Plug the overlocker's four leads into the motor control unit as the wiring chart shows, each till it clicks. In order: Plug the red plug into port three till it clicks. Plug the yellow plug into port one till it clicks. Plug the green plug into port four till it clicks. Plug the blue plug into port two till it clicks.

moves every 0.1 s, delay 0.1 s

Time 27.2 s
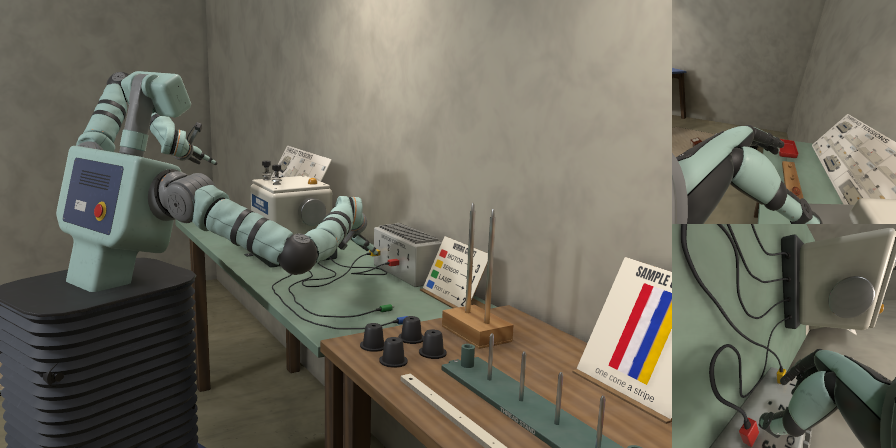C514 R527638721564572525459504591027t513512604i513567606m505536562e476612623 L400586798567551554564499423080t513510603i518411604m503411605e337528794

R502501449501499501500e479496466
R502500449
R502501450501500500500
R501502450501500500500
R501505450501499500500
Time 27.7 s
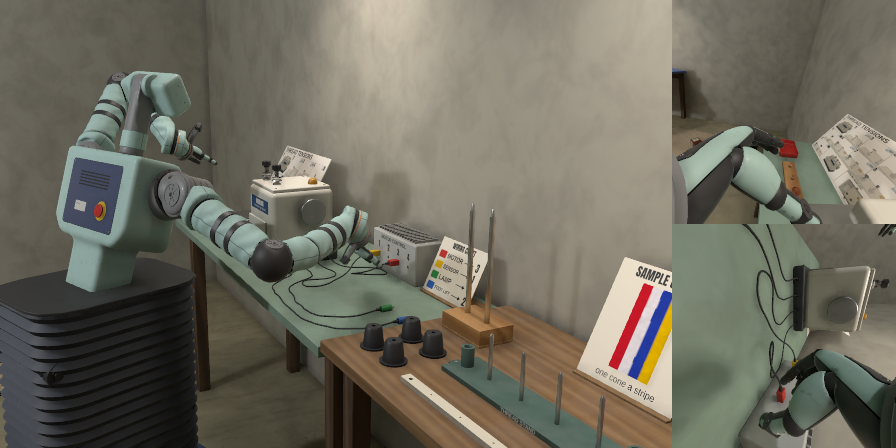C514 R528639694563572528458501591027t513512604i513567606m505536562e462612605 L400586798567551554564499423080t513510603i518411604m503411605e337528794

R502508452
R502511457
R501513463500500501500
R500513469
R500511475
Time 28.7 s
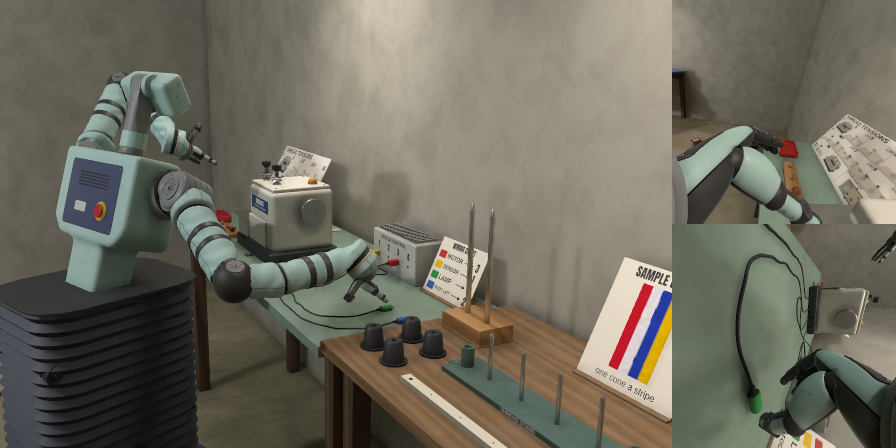C514 R529650662562572530457500590027t513512604i513567606m505536562e448619598 L400586798567551554564499423080t513510603i518411604m503411605e337528794

hold
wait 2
R503503501t500505500i500495500
R506509502501500499500
R506511503i500494500
R504511503t500504500i500493499
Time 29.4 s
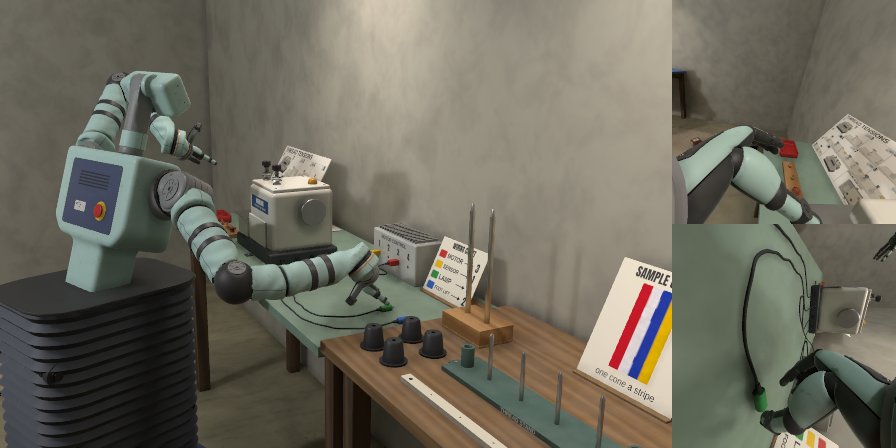C514 R531653663563572530457500590021t513516604i513563606m505536562e449621601 L400586798567551554564499423080t513510603i518411604m503411605e337528794

R502508502t500504500i500493499
R501505501t500504500i500494500
R500502500t500504500i500496500
R499500500t500504500i500496500
Rt500504500i500495500
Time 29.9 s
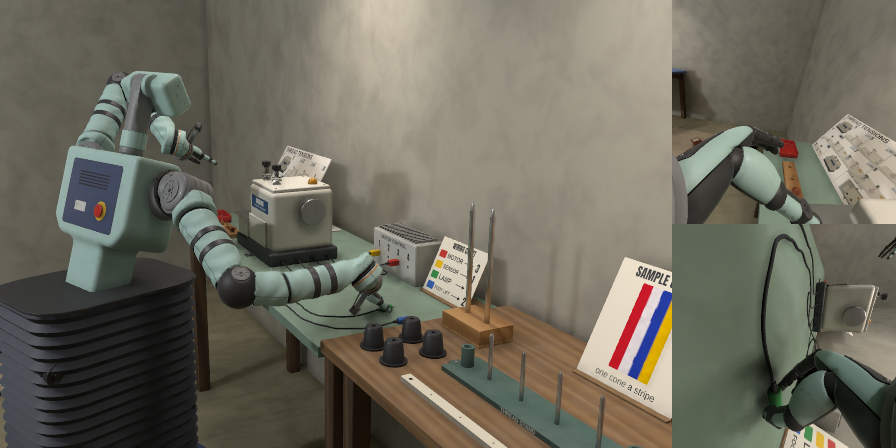C514 R532657664563572530457500590011t513522604i513554605m505536562e450623602 L400586798567551554564499423080t513510603i518411604m503411605e337528794

Rt500504500i500495500
Rt500504500i501495500
Rt500505500
Rt500503499i500496499
Rt501508498i501491497m500500498
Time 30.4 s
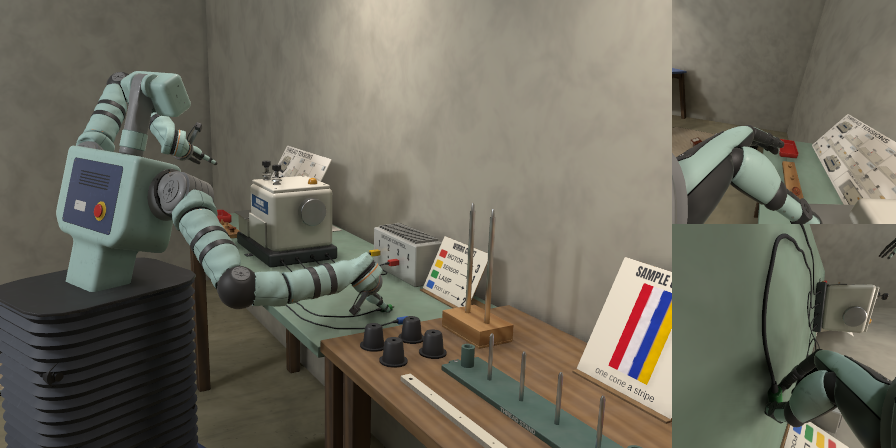C514 R532657664563572530457500590006t513525605i513551606m505536562e450623602 L400586798567551554564499423080t513510603i518411604m503411605e337528794

Rt501513496i502486495m500500497
Rt501513496
R499497500t501515496i502486495m500500497
R499490502
R499482504m500500497
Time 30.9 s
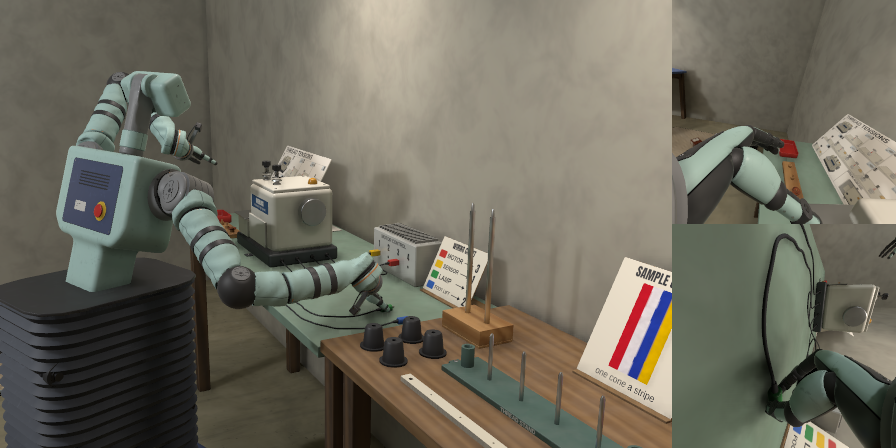C514 R532657664563572530457500590004t513526605i513549605m505537559e450623602 L400586798567551554564499423080t513510603i518411604m503411605e337528794

R499474508
R500468513
R501468524m500500498
R501473535500500500500
R500483543
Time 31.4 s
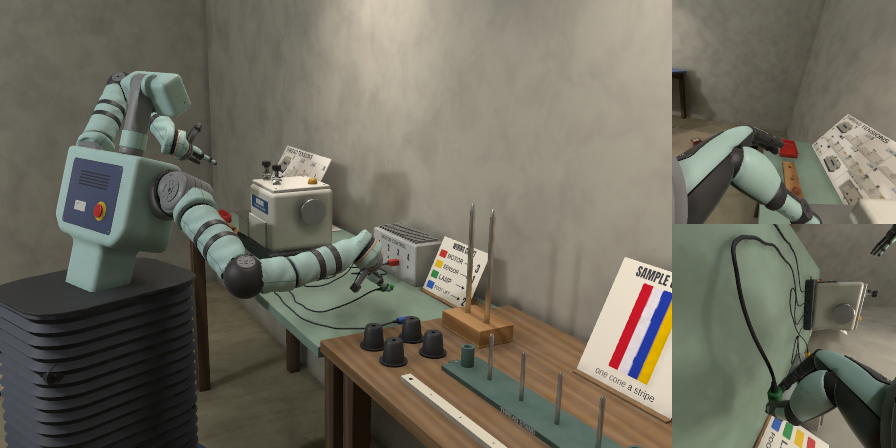C514 R533643673563572530457500590004t513526605i513549606m505537556e457615602 L400586798567551554564499423080t513510603i518411604m503411605e337528794

R500493546500500500500m500500498
R500497546500501500500
R500499543
R501502538
R501505533
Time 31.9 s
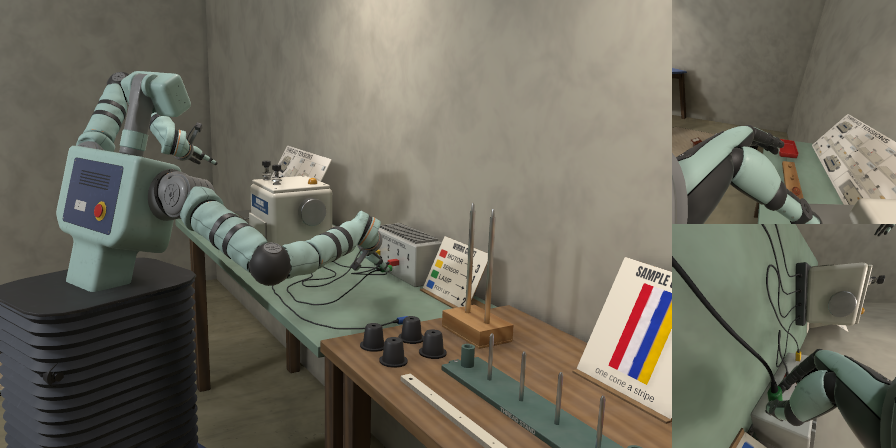C514 R534641699563572529458500591004t513526605i513549606m505537553e469613613 L400586798567551554564499423080t513510603i518411604m503411605e337528794

R501507527
R502508521
R501507515
R500505509
R500501505
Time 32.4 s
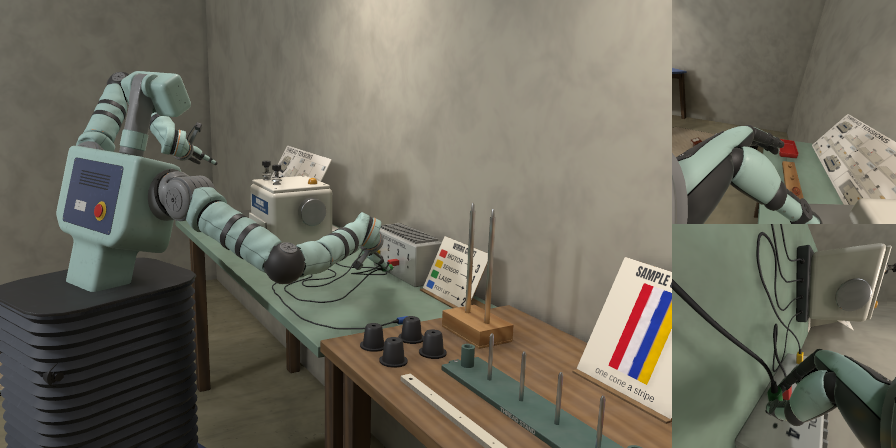C514 R536646710563572529458500591004t513526605i513549606m505537553e473616621 L400586798567551554564499423080t513510603i518411604m503411605e337528794

hold
hold
hold
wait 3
R504499502500501500500
R510499505500502500500
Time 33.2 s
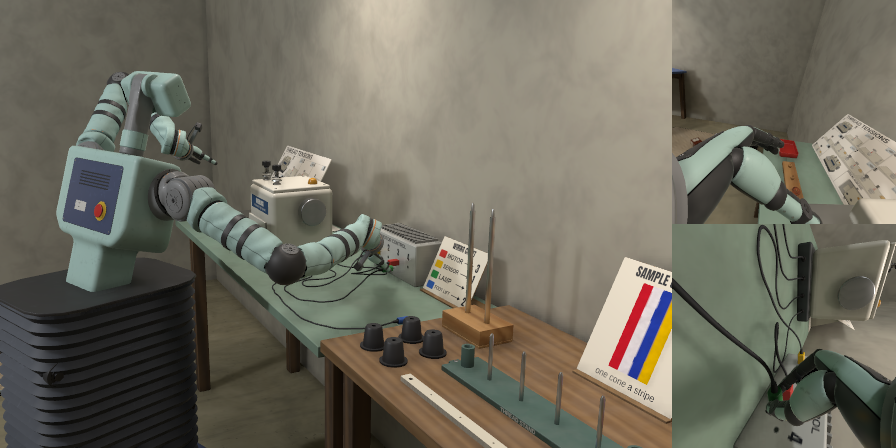C514 R537646711563572529458500591004t513526605i513549606m505537553e474617622 L400586798567551554564499423080t513510603i518411604m503411605e337528794

R511499505500502500500t502514495m500501499
R510499504500502501500
R509498504
R508498504499501500500
R507498504
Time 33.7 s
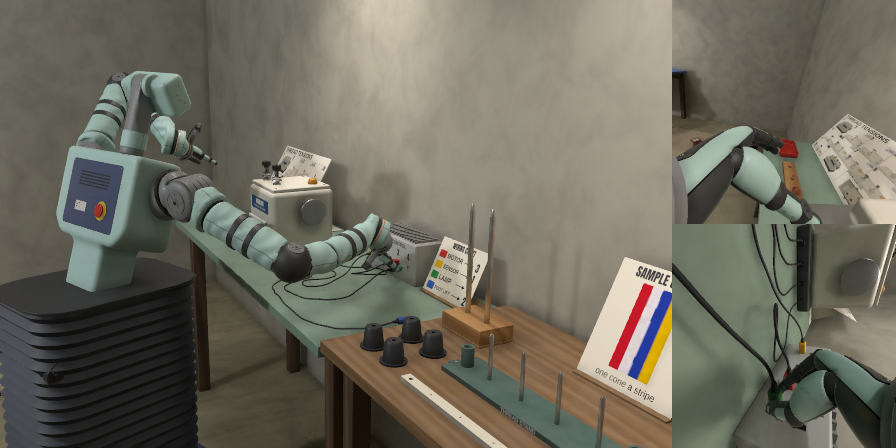C514 R544647713563573526461500592005t513526604i513549606m505538553e477617628 L400586798567551554564499423080t513510603i518411604m503411605e337528794

R506497503
R504497502
R503498502
R502498501
hold
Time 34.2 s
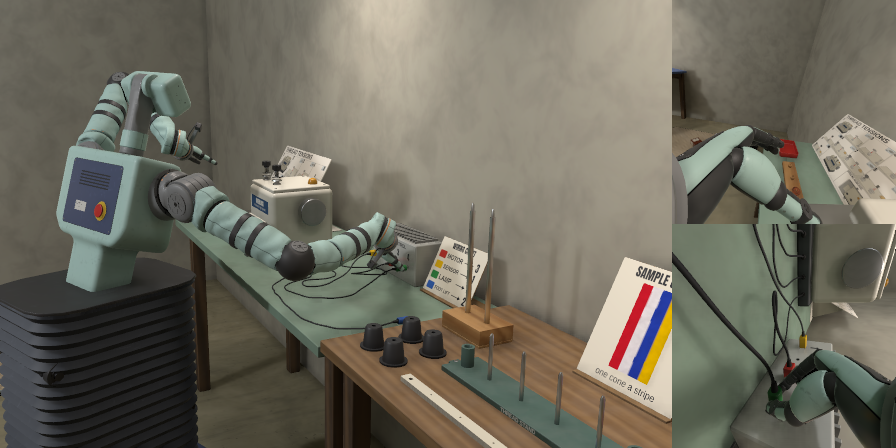C514 R546647715563573526461500592005t513527604i513550606m505538553e478617631 L400586798567551554564499423080t513510603i518411604m503411605e337528794

hold
hold
R500498499t503521492i504478490m500500501
R501498498t504530486i506470484
R502498499t504530485i506470483
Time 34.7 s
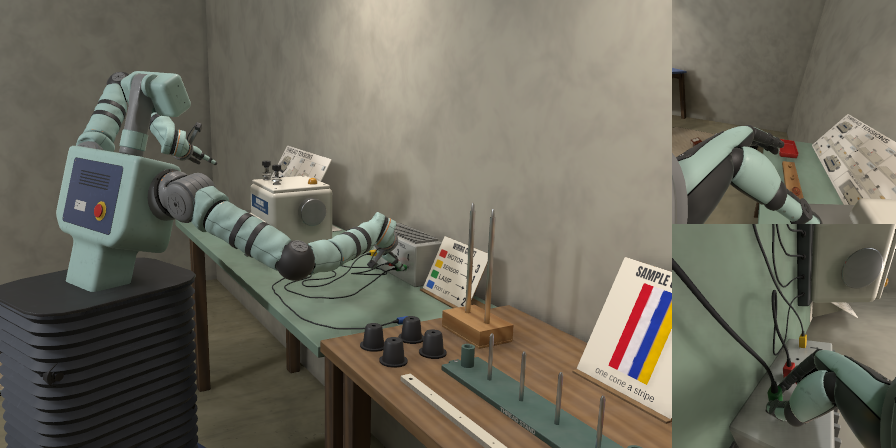C514 R546647714563573526461500592004t513527604i514549606m505538553e478617631 L400586798567551554564499423080t513510603i518411604m503411605e337528794

R503498500t505531485i506469482
R505498500m500500499
R506499500
R507499500
R508499500
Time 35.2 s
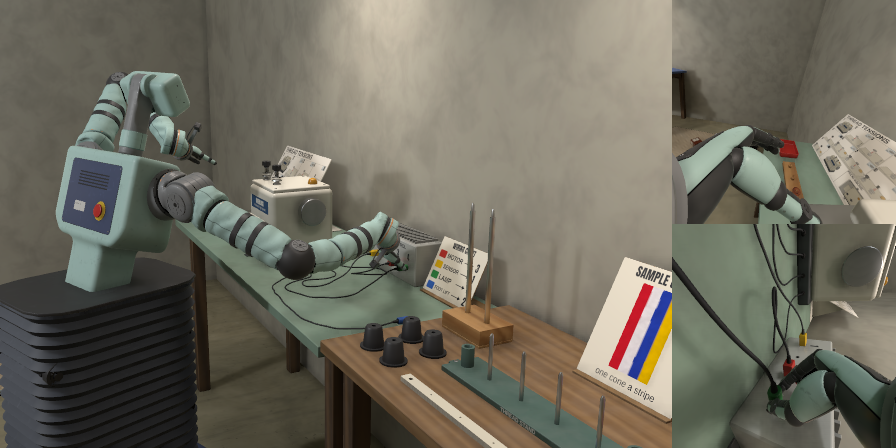C514 R548646715562574527461500592003t513528604i514549606m505538553e479617633 L399586798567551554564499423080t513510603i518411604m503411605e337528794

R509500500
R509500500
R508500500
hold
hold
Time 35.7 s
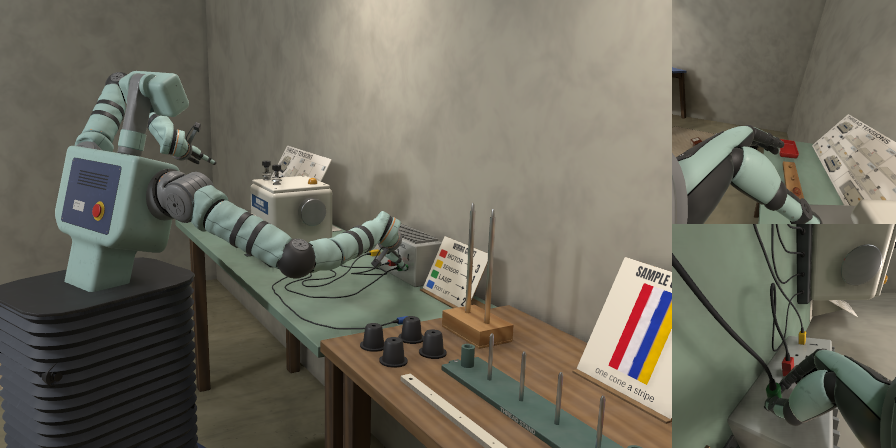C514 R549646715562574527460500592004t517528604i514550606m505538552e479617634 L399586798567551554564498423080t513510603i518411604m503411605e338528794

hold
R502500500t499516494i502483493
R497499501t499500500i500499500
R497499500500500500500t500499500i501501500
Rt500499500i501501500
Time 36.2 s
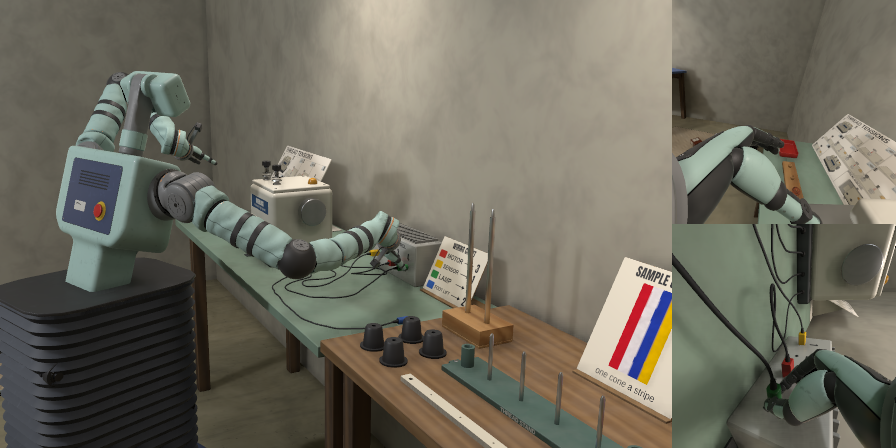C514 R548646715562574527461500592007t517526604i514552606m505538552e479617633 L400586798567552554564499423080t513510603i518411604m503411605e338528794

R498498500t500499500i500502500
R497498500t500498500i500502500
Rt498492499i499508499m500499504
R496498499t497487500i499512500
Rt497488500i500512499m500500505
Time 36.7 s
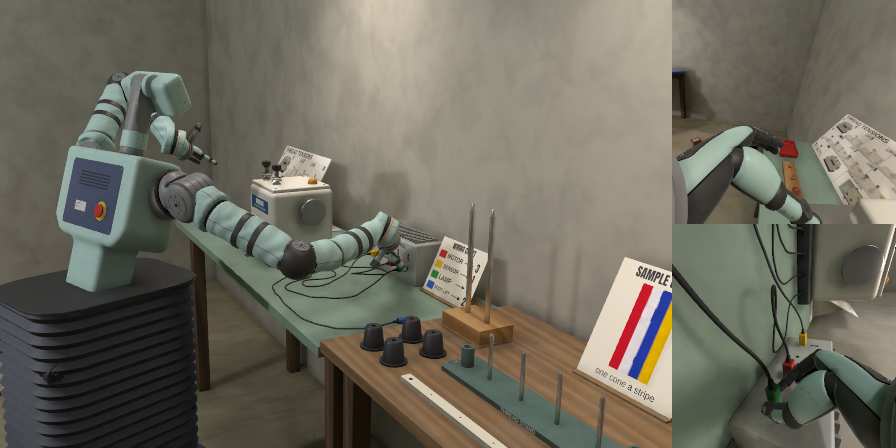C514 R547647715562573526461500592017t516518604i513560606m505537555e479617632 L400586798567551554564499423080t513510603i518411604m503411605e337528794

Ri500508500m500500505
Rt498497500m500500505
Rm500500504
hold
Rm500500501
Rt500504500i500497500
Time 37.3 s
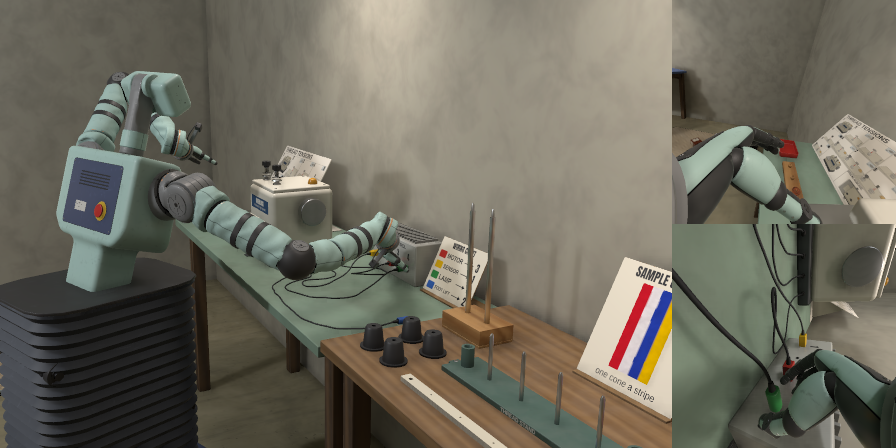C514 R547647715562573527461500592028t513511604i513567606m505537562e479617632 L400586798567551554564499423080t513510603i518411604m503411605e337528794

R499499499t500505500i500495500
R498500499t500505500i500495500
Rt500504500i500494500
Rt500504500i500494500
Rt500504500i500494500
Rt500504500i500494500
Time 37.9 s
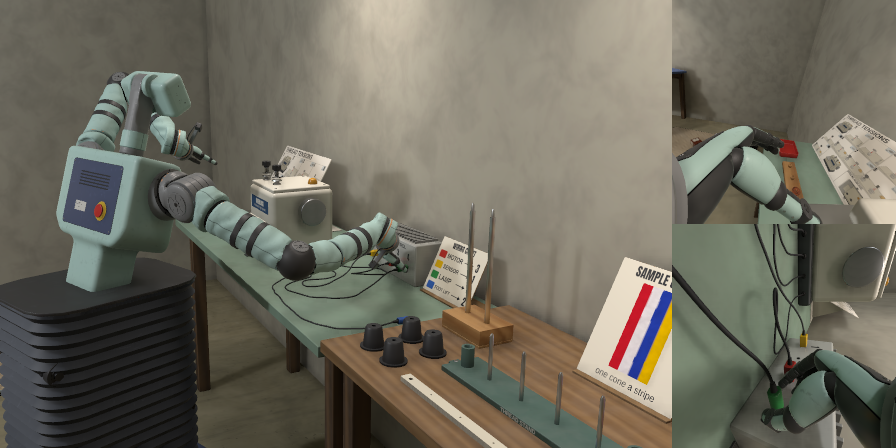C514 R547647715562573527461500592017t513518604i513559606m505537562e479617632 L400586798567551554564499423080t513510603i518411604m503411605e337528794

Rt500504500i500494500
Rt500504500i500494500
Rt499504500i500493500
Rt500504500i501493500
Rt500504500i500497500
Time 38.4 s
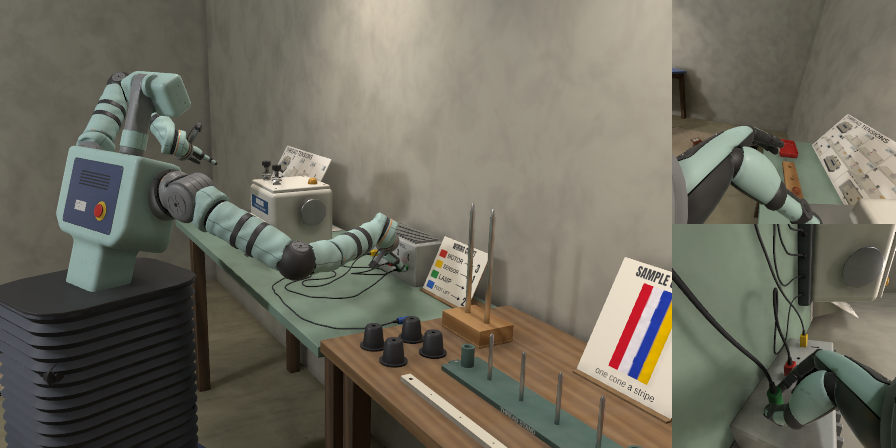C514 R547647715562574527461500592008t513523605i513550606m505537562e479617632 L400586798567551554564499423080t513510603i518411604m503411605e337528794

Rt500502499i501495498
Rt500507498i501490496m500500499
Rt501512496i502485494m500500497
Rt502514496i503485494
Rm500500497
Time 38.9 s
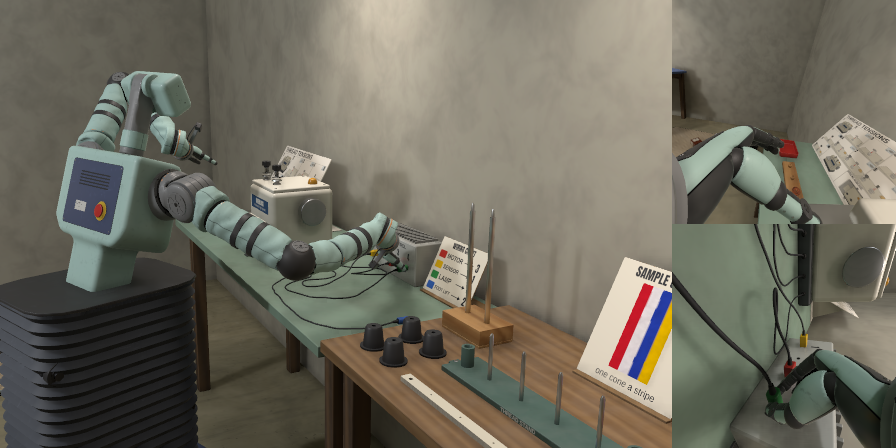C514 R547647715562574527461500592005t513525604i513548606m505537560e479617632 L400586798567551554564499423080t513510603i518411604m503411605e337528794

Rt502516495i503483493m500500497
Rt503525490i504474487
R500497500t504530486i506470482m500500497
R501497500t504530486i506469483
R502497500t504530486m500500498
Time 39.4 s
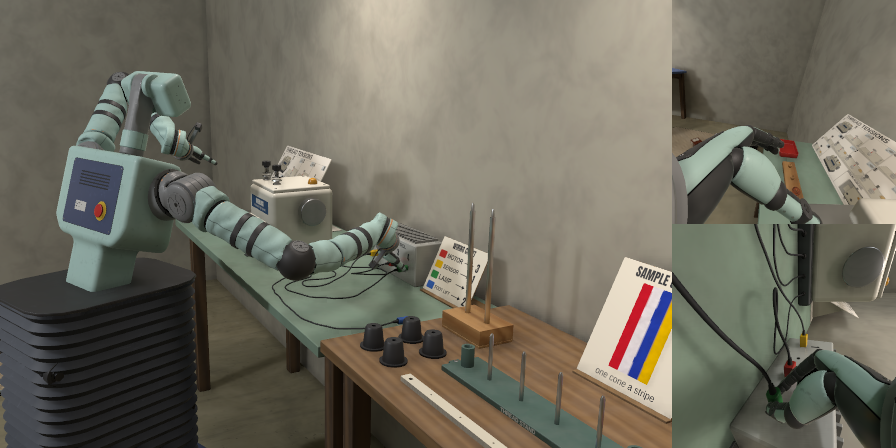C514 R547647715562574527461500592004t513526604i514548605m505537556e479617632 L400586798567551554564499423080t513510603i518411604m503411605e337528794

R503497501i506469482m500500498
R505498501m500500498
R507498501
R508499501
R509500501
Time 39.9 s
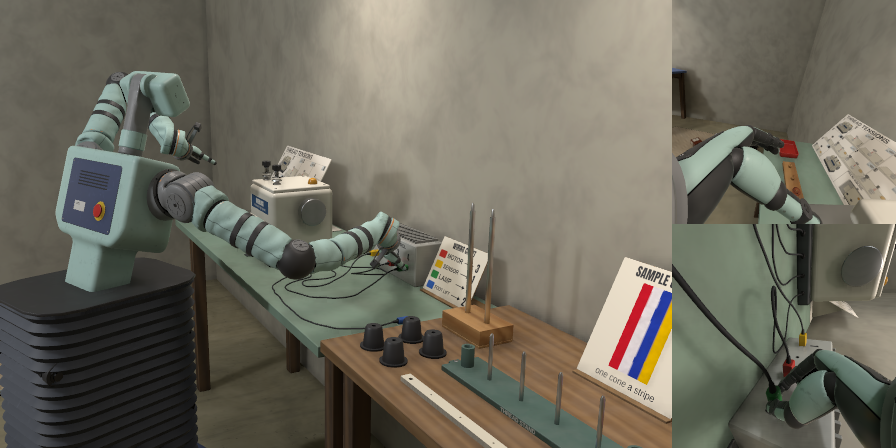C514 R548646715562574527460500592004t514526604i514548606m505537553e479617634 L399586798567551554564499423080t513510603i518411604m503411605e337528794

R509500501
R507499501
hold
hold
R502499499t500523490i504473486m500501499
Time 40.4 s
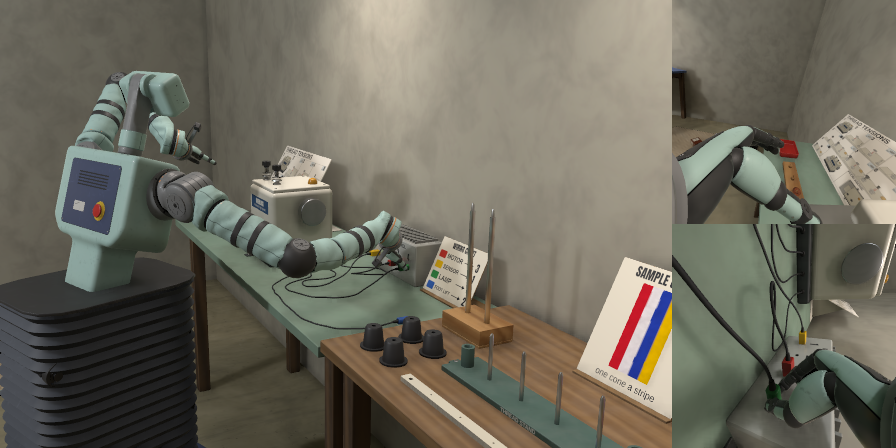C514 R549646716562574527460500592003t516527604i514549606m505537553e480617635 L399586798567551554564499423080t513510603i518411604m503411605e338528794

R498498499t500509497i501489496m500500499
R498498499500500500500t500499500i500501500m500499500
R498498499t501499500m500499501
Rt501498500i500501500
Rt501498500i500501500
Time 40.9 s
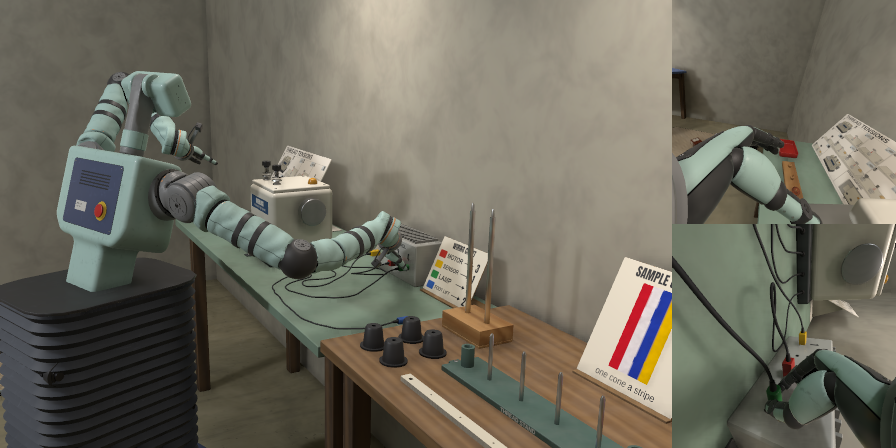C514 R548647716562574527460500592007t515525604i514551607m505537553e480617634 L400586798567551554564499423080t513510603i518411604m503411605e338528794

Rt500495500i500505499m500500501
Rt499490500i500512498m500500503
Rt498486501i499515499
Ri499512500m500500505
Rt498495500m500500505
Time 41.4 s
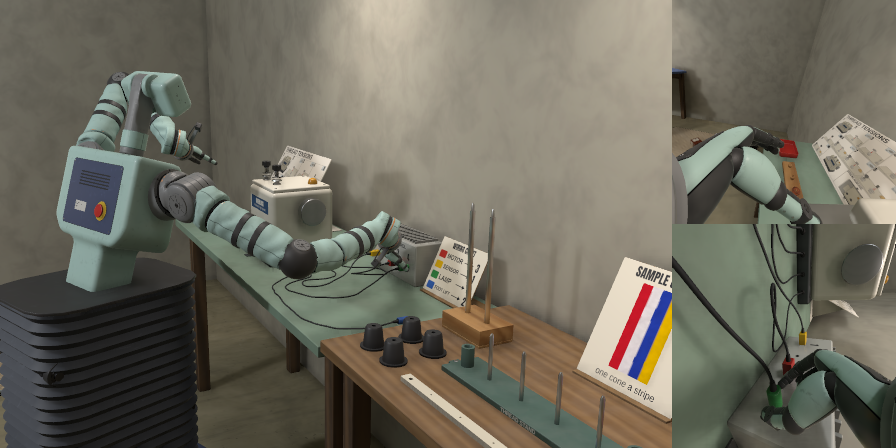C514 R548647716562574527460500592025t514513604i513565605m505537556e479617634 L400586798567551554564499423080t513510603i518411604m503411605e337528794

Rm500500505
Rt499502500i500499500
R495491496
R489482491t500501500
R486478480
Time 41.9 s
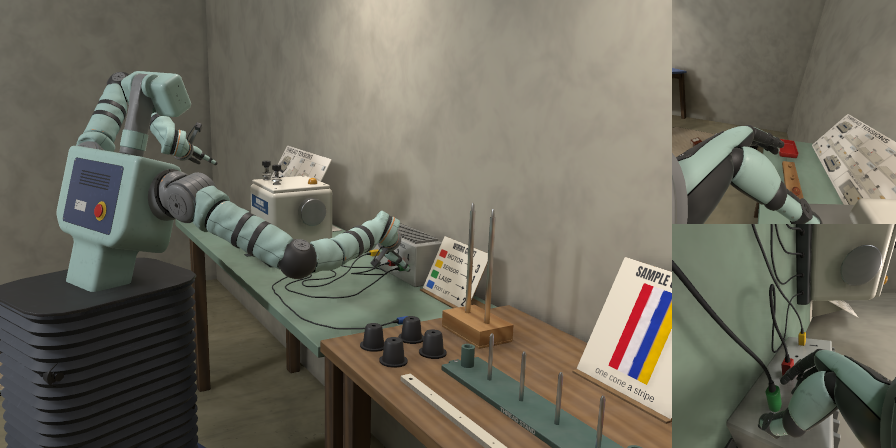C514 R547644714562574526460500592027t513512604i513567606m505536562e479615630 L400586798567551554564499423080t513510603i518411604m503411605e337528794

R486480466
R489487456499500501500
R493495450499500503500
R495499448499500504500
R496500448498501504500
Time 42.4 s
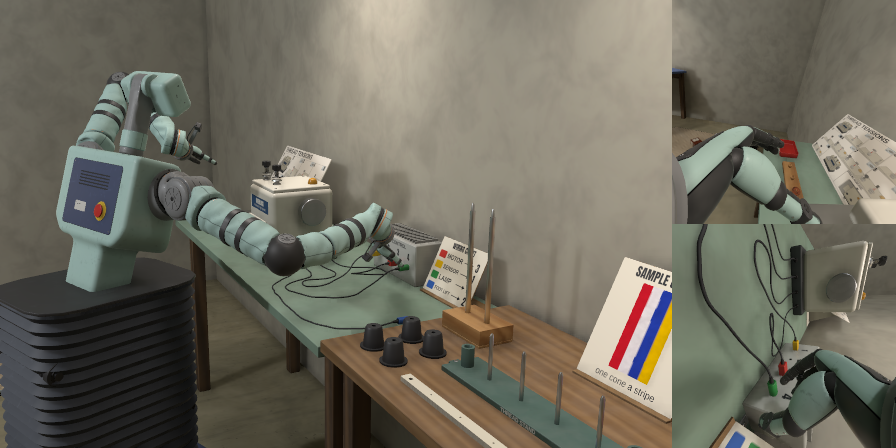C514 R541638693560575526460500592027t513512604i513567606m505536562e470609612 L400586798567551554564499423080t513510603i518411604m503411605e337528794

R496500447498501504500
R496500447498501504500
R496502448498501504500
R496505449498501504500
R496509454498500503500
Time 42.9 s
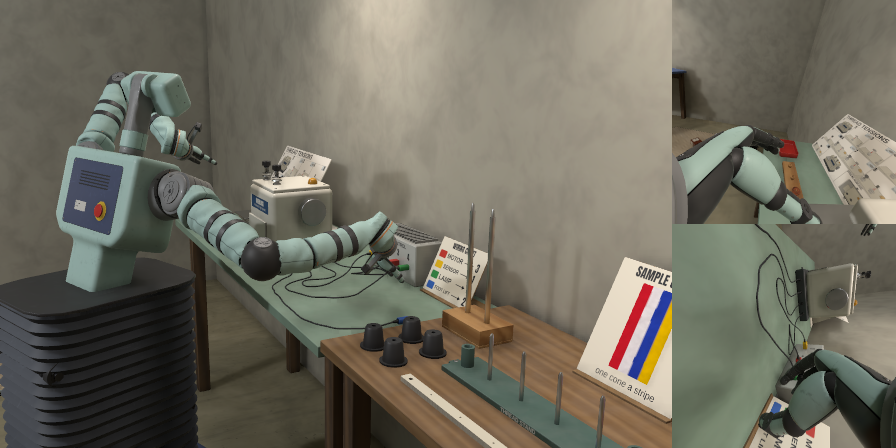C514 R539640664555580523462500592027t513512604i513567606m505536562e460608602 L400586798567551554564499423080t513510603i518411604m503411605e337528794

R497512460499500502500
R497513467499501502500
R497512473
R497509479
R497507486
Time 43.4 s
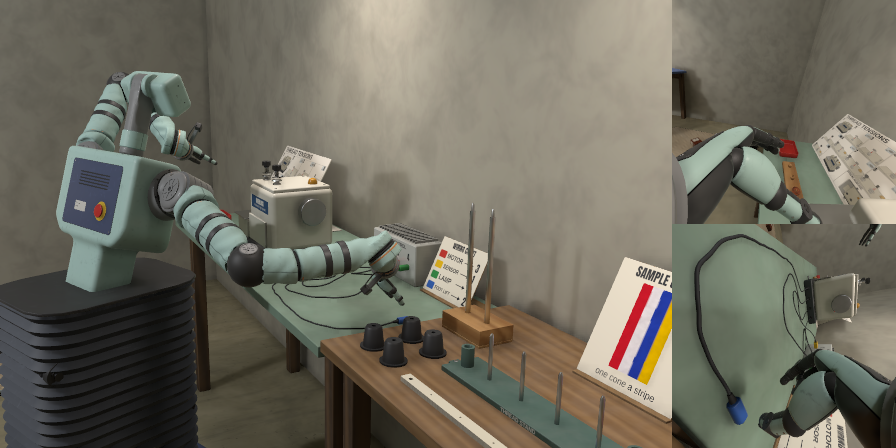C514 R538647645552583521462500593027t513512604i513567606m505536562e455611599 L400586798567551554564499423080t513510603i518411604m503411605e337528794

R498504492
R499500497
hold
R499498500
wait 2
R503504501t500503500i500497500
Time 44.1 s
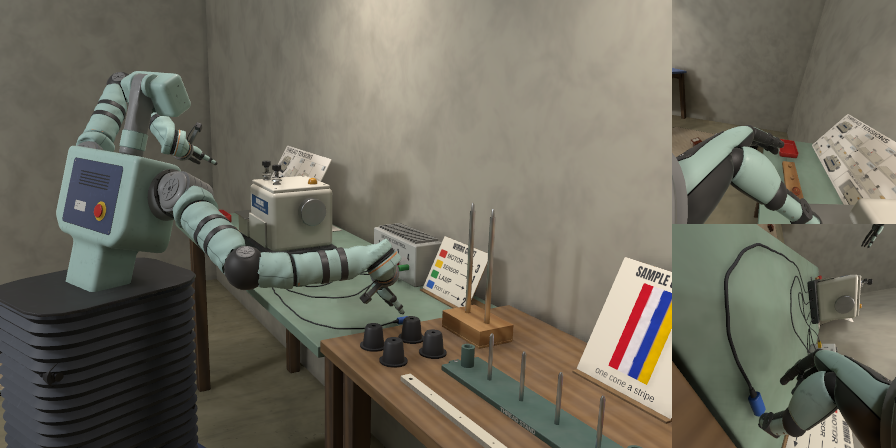C514 R538649642552583521462500593027t513512604i513567606m505536562e455612599 L400586798567551554564499423080t513510603i518411604m503411605e337528794

R507510503500499501500t500505500i500495500
R507513503i500495500
R505513503t500504500i500495500
R503510502t500504500i500494500
R501506501i500494500
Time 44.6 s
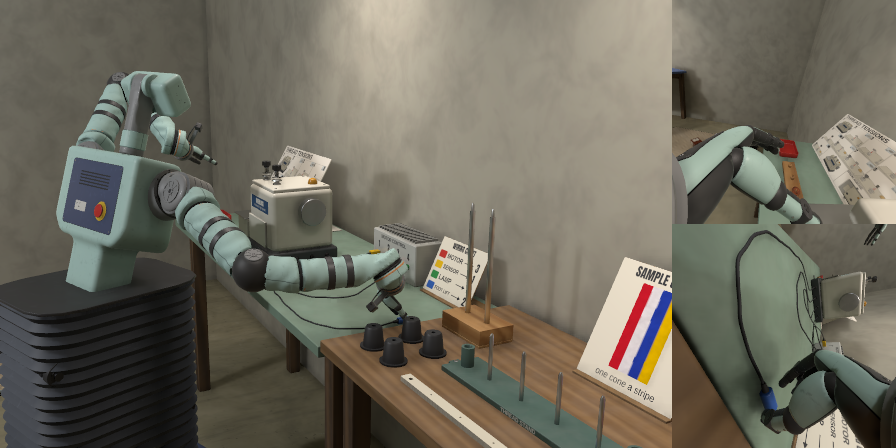C514 R541656643551583522461500592019t513517604i513561606m505536562e459615604 L400586798567551554564499423080t513510603i518411604m503411605e337528794

R500502500t500504500i500494500
Rt500504500i500494500
R499499500t500504500i500494500
Rt499504500i500494500
Rt500504500i501494500
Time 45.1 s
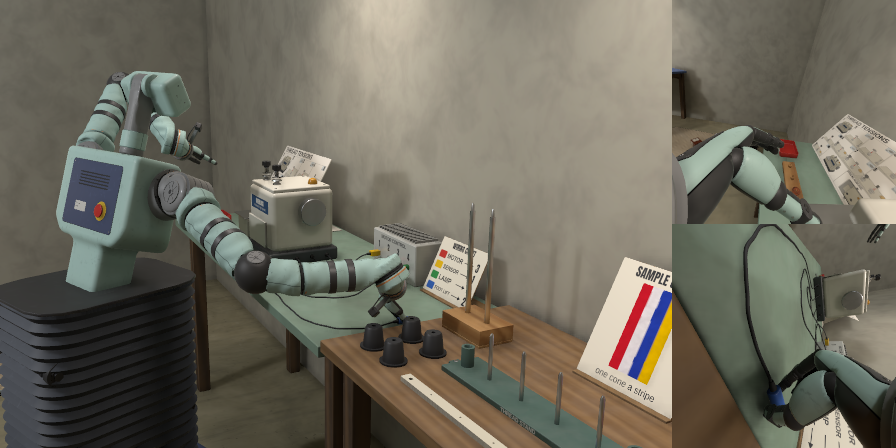C514 R542657643551583521462500592008t513523604i513551606m505536562e459616604 L400586798567551554564499423080t513510603i518411604m503411605e337528794

Rt500504500i501493500
Rt500502499i501495498
Rt501507498i502490496m500500499
Rt501513496i502486494m500500497
Rt501510497i501491496
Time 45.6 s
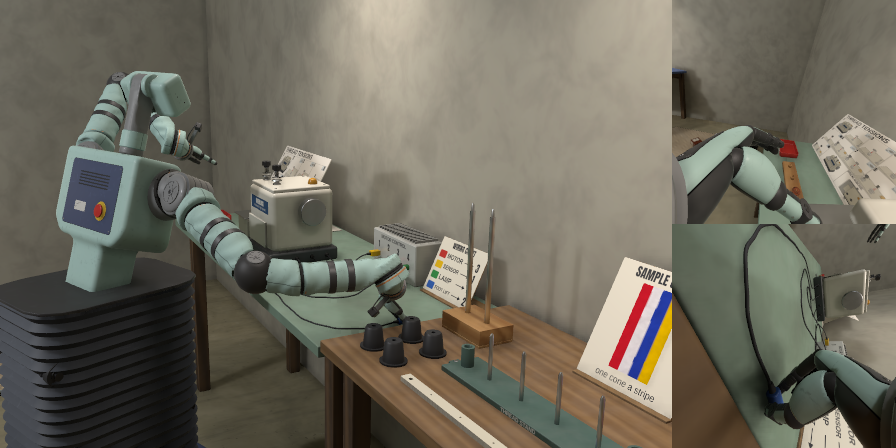C514 R542657643551583521462500592006t513524604i513548605m506537561e459616604 L400586798567551554564499423080t513510603i518411604m503411605e337528794

R499497500t501506498i501495498m500500497
R498489504t501506499m500500497
R497480510
R495472516m500500497
R494467522e504482495
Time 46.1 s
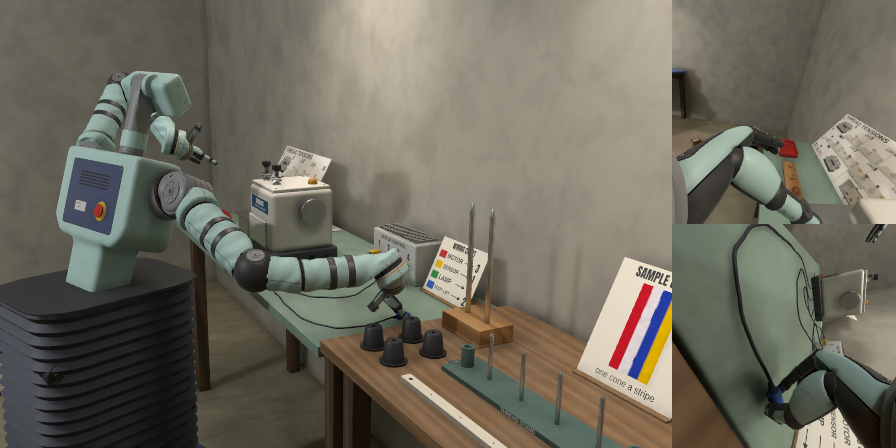C514 R541652646551583521462500592006t513524604i514548605m506537557e459612603 L400586798567551554564499423080t513510603i518411604m503411605e337528794

R493469532i501493498
R490475541500499500500t501508498i501492498m500501498
R489484548501498500500t501507498i501494498
R488493551501498500500t501508498i501492497
R488497552501498500500t501510497i501491496m500500499
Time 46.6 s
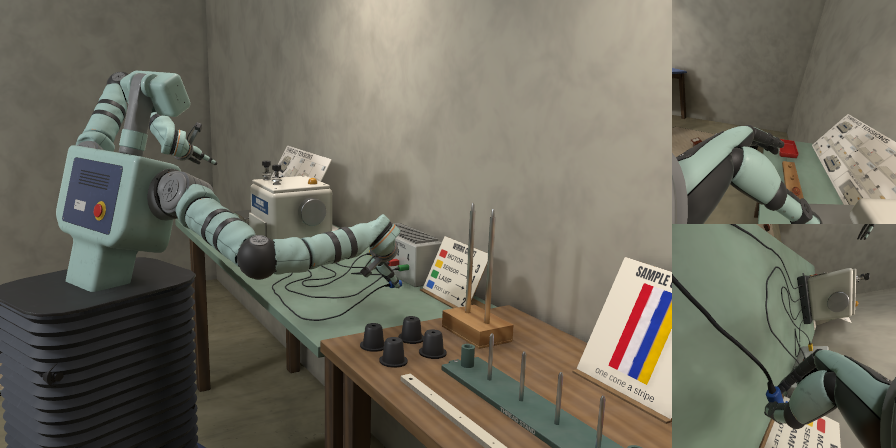C514 R537640668551583521461500592006t513524604i514548606m506538554e463607604 L400586798567551554564499423080t513510603i518411604m503411605e338528794

R487498552501498500500t501511497i502490496
R487498551500498500500t501512497i502489496
R488497551500498500500t501513496i502487495
R488497552501498500500
R488498552501498500500
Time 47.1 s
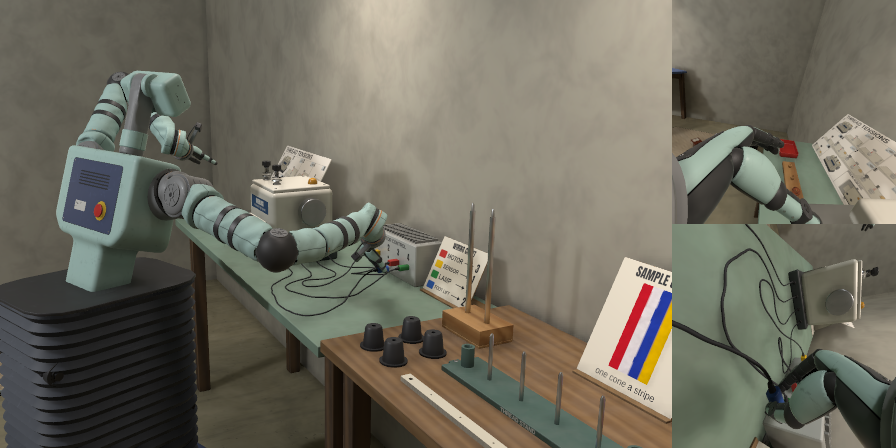C514 R531640697550584523458501591006t513525604i513548605m506538553e473605614 L400586798567551554564499423080t513510603i518411604m503411605e338528794

R488499551
R489500550
R491503545501498500500
R492506539
R494507533
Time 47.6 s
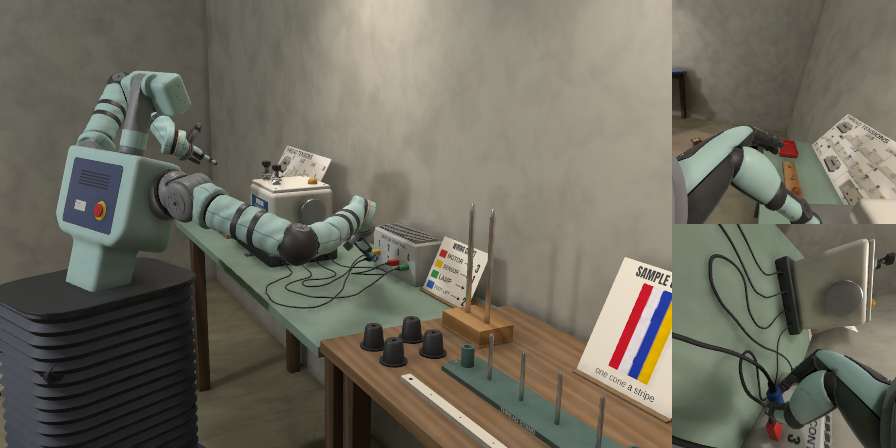C514 R526642723549584524455500590005t513525604i513548605m506538553e482609631 L400586798567551554564499423080t513510603i518411604m503411605e338528794

R496507527
R497505519
R497503513
R498501507t502511497i502489496
Rt501507498i501493498
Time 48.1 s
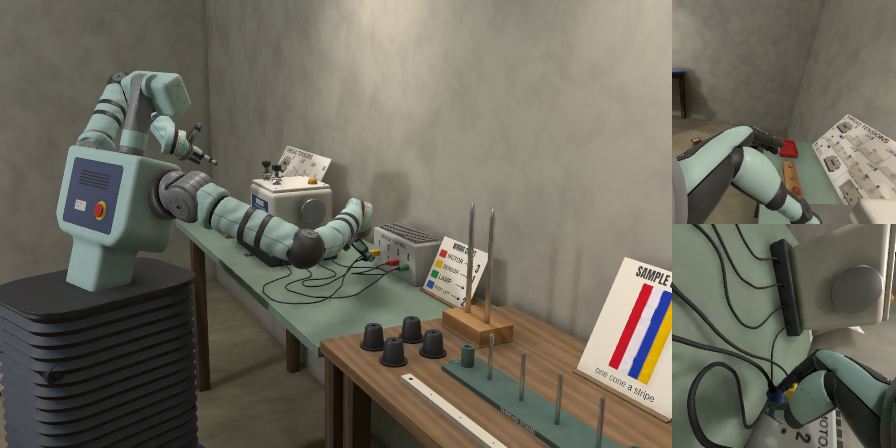C514 R525646735549584525455500589005t513525604i513548605m506538553e483613640 L400586798567551554564499423080t513510603i518411604m503411605e338528794

Rt501505499i501495499
Rm500500501
Ri501494498
hold
hold
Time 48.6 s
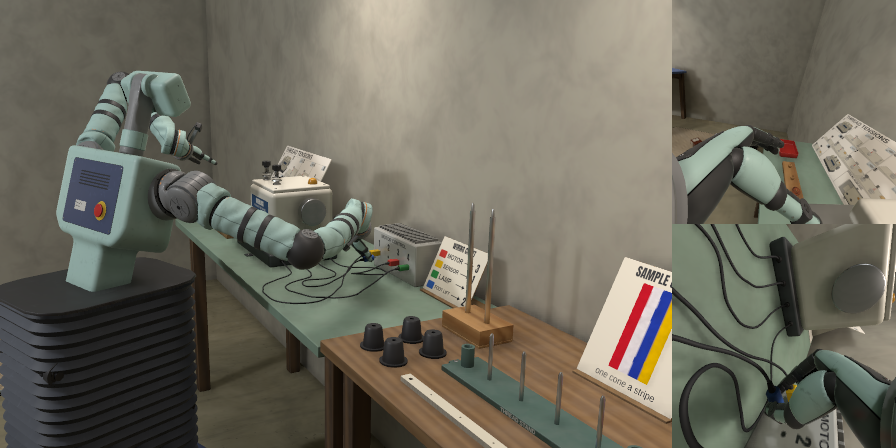C514 R525646735549584525455500589006t513524604i514548606m506538554e483613640 L400586798567551554564499423080t513510603i518411604m503411605e338528794

hold
hold
R504499503499501501500
R510500506499502502500
R511500506499502502500
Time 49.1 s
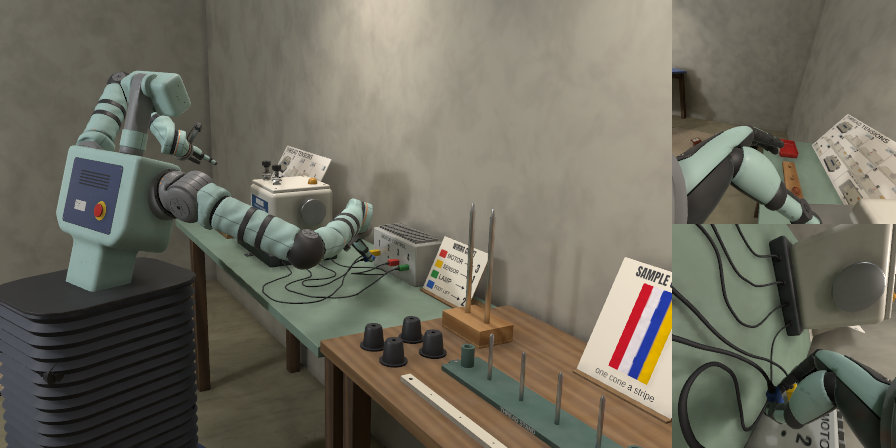C514 R527646737548585523456500590007t513524604i513548605m506538554e484613642 L400586798567551554564499423080t513510603i518411604m503411605e338528794

R510499505499502501500t501508498i501493498
R509498505499502501500t501506498i501495498
R507498505
R506498504
R506497503t501506499
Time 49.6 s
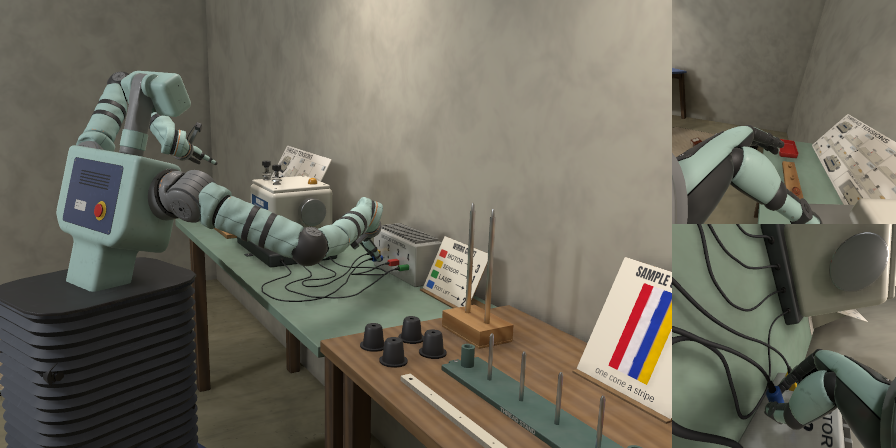C514 R532647739546586521458500591006t513524604i514549605m506538554e485613648 L400586798567551554564499423080t513510603i518411604m503411605e338528794

R505498502
R503498502
R501498501
hold
hold
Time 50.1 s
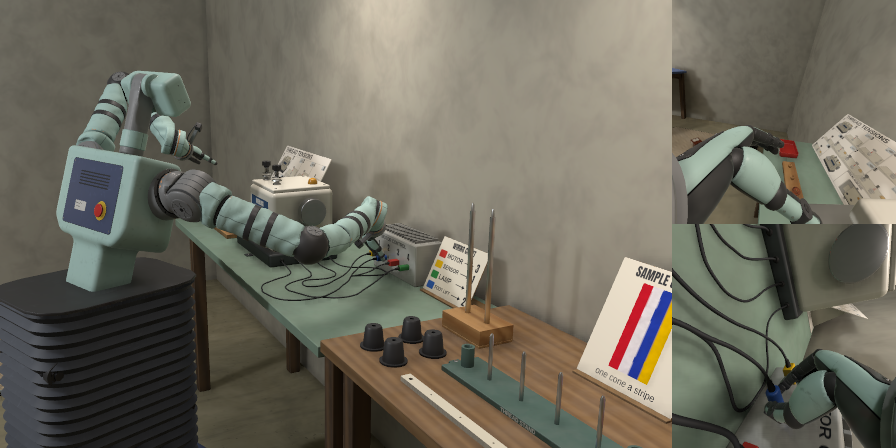C514 R535647740547586521458500591006t514524604i514549605m506538554e486613650 L400586798567551554564499423080t513510603i518411604m503411605e338528794

R500498499t500510497i501491497m500500501
R501498499t501514495i502487495m499500500
R502498500t501518494i503483493m500500499
R503498500t501520493i503480492
R504499500t501522491i502477489
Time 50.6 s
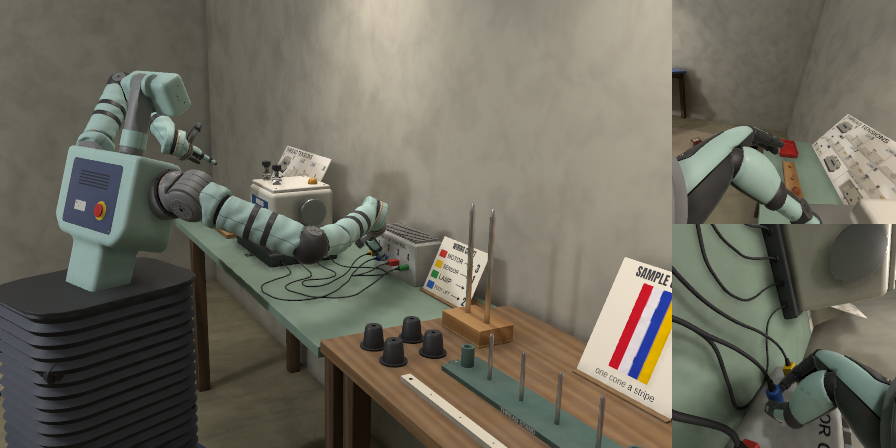C514 R535647740547586521458500591005t514526604i518548605m505538554e486613651 L400586798567551554564499423080t513510603i518411604m503411605e338528794

R504499501t502526489i500475486m500500499
R506498502t503528487i503472484
R507498501t504529486i505471483
R508499501
R508499501t502528487
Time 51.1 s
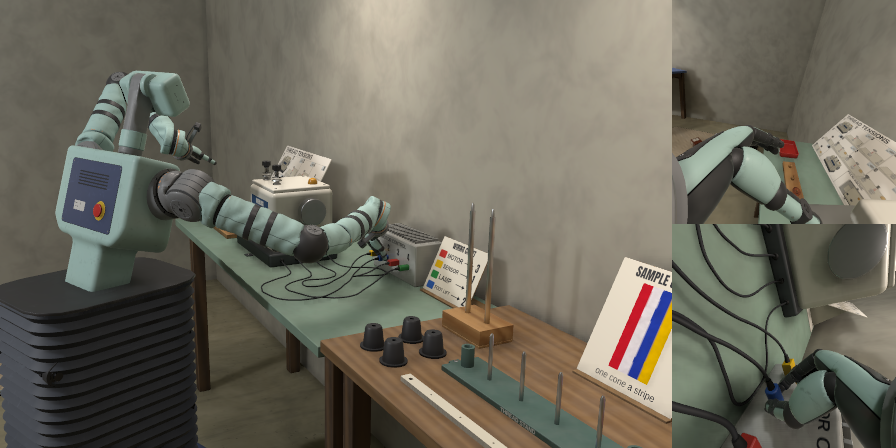C514 R537647740546586521458500591004t516527603i514549605m505538553e486613653 L399586798567551554564499423080t513510603i518411604m503411605e338528794

R506499500
hold
hold
hold
R501499499t499514495i502484493
R498498499t499500500i500499500
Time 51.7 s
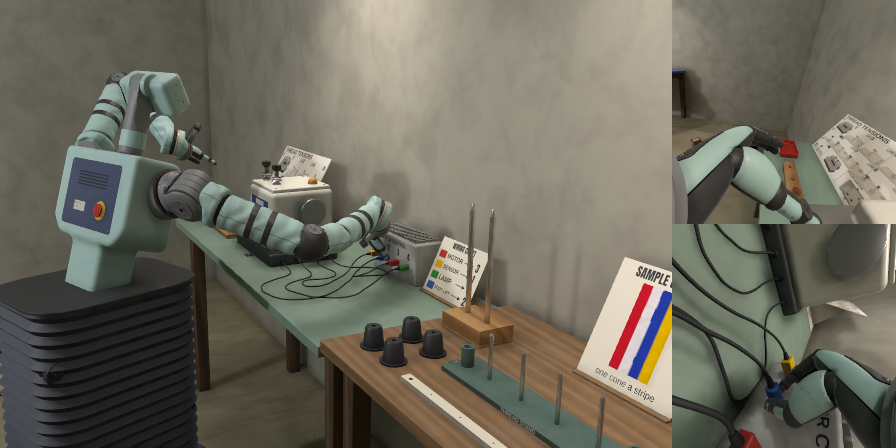C514 R537647741547586521458500591004t516527603i513549605m505538553e486613653 L400586798567551554564499423080t513510603i518411604m503411605e338528794

R498498499500500500500t501499500i501501500
R498498499t501499500i501501500
Rt501498500i500501500
Ri500502500
Rt499491500i499510499m500499504
Rt498487501i499515499
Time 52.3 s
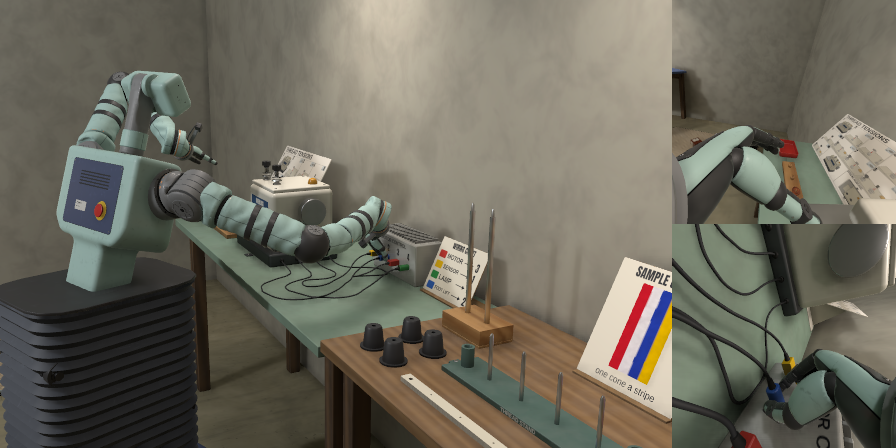C514 R537647741546586521458500591009t516524604i514553606m505538553e486613652 L400586798567551554564499423080t513510603i518411604m503411605e338528794

Rt497487501i499514500m500500505
Rt498493500m500500505
Rt499501500i500499500m500500505
R496493498t499498500i500502500
R491486496t499492500i500508500
